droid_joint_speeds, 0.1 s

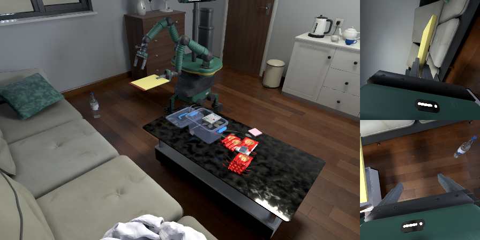R joints 19 16 13 107 0 30 -8, 575 -256 412, 45 0 -89, 0 -100 0, 110. L joints -21 48 6 129 24 -90 84, 599 56 380, 100 0 2, 2 1 -100, 8. Torso joints 269. Base. Camera 1865 1572 1238, -60 -58 -55, -70 72 0

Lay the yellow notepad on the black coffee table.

[-0.02, 0.00, -0.01, 0.00, -0.02, 0.00, 0.03, 0.00, 0.01, 0.00, -0.01, 0.00, -0.01, 0.00, 0.01, 1.00, 0.000, -0.016, 0.064, 0.00]
